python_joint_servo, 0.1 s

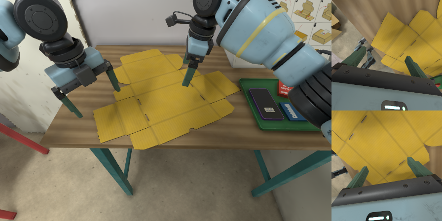R joints 114 11 -63 59 77 -98 -41, 647 -69 934, 3 20 -98, 100 -9 1, 110. L joints 127 44 -88 104 100 -89 106, 507 183 943, 0 -13 -99, 71 -70 9, 110. Torso joints 354. Base. Head 0 50. Camera 209 0 1251, 64 0 -77, 0 -100 0
right.servo_j([1.982, 0.193, -1.107, 1.021, 1.348, -1.714, -0.708])
right.gripper.move(0.110)
left.servo_j([2.222, 0.768, -1.530, 1.816, 1.749, -1.553, 1.847])
left.gripper.move(0.110)
torso.move(0.354)
base.move(0.000, 0.000, 0.000)
head.move(-0.001, 0.873)

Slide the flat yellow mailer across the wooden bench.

right.servo_j([1.995, 0.192, -1.117, 1.011, 1.354, -1.747, -0.756])
head.move(-0.002, 0.873)
